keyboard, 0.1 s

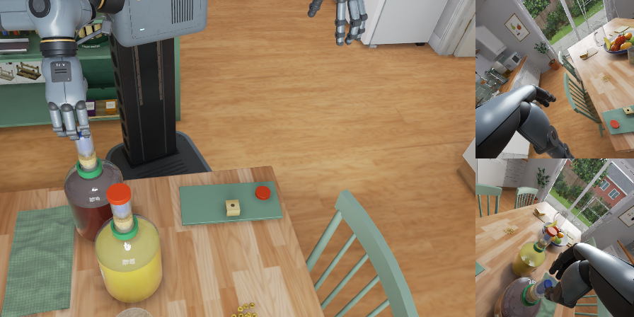R -255 600 618, 0 100 1, 22 1 -98, 24, tips 16 26 124, 25 67 125, 6 67 125, -14 62 121. L 243 466 846, 0 100 0, -49 0 87, 96, tips 17 13 122, 29 -106 123, 6 -107 125, -18 -107 121. Camera 939, 7 73 68, 100 -9 0

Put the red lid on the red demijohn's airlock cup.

R> x1
